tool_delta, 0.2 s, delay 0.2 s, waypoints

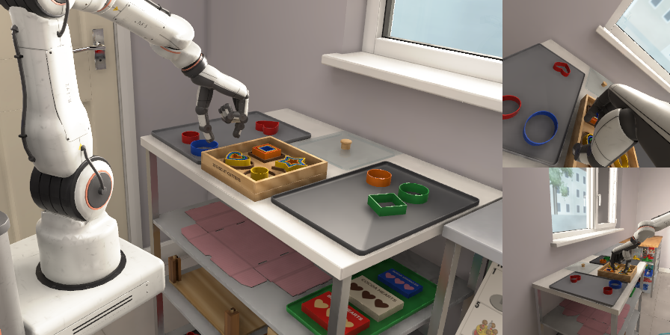R -58 457 1297, 3 100 -1, 88 -2 47, 33, tips 21 29 176, 22 104 178, 9 62 105, -14 57 94, -30 56 84. Base. Camera 1391, 1 39 92, 100 -3 0

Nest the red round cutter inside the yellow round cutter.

R599485498500502482501t500500500i500499500m500500500r500500500l500500500 B500500500
